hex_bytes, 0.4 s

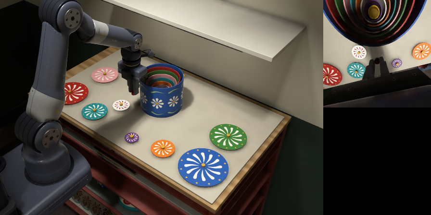R -109 889 1184, 1 100 0, 78 0 -63, 17. Base. Camera 1038, 0 64 77, 100 0 0

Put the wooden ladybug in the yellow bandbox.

A6988E5DD7EB814844EA1800800800
